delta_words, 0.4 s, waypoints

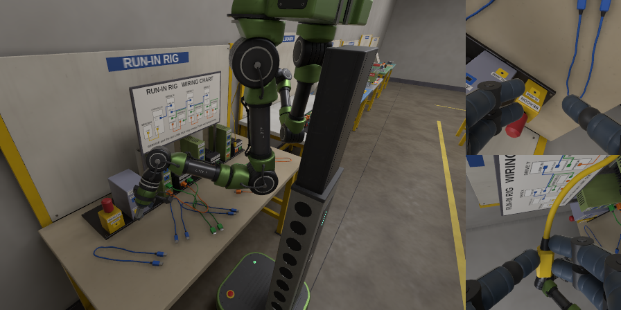R 72 252 1212, -87 33 -37, 31 94 13, 7, tips 0 -11 144, 12 13 146, -12 13 146. L -293 600 618, -29 91 31, -19 26 -95, 32, tips 0 25 145, 12 -24 146, -12 -24 146. Base. Camera 843, 2 50 87, 100 -5 0

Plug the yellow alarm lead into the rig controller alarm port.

R right 0 close 7t500510496i500491496m500491496 Lt500501500i500500500m500499500
